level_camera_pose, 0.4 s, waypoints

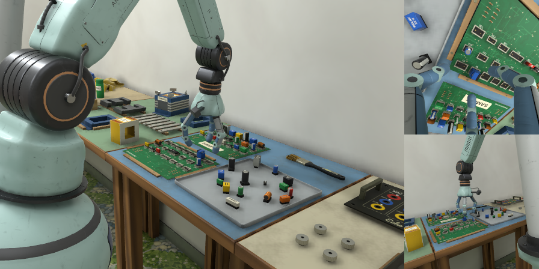R 18 349 985, -7 100 5, -62 -8 78, 72, tips 0 -51 147, 35 20 147, -34 20 147. Base. Camera 411, 1 31 95, 100 -3 0
R504587496493600505438492578072t500500500i500500500m500500500 B500500500

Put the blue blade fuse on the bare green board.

R504588496488598513438483577043t500518500i489494500m510494500
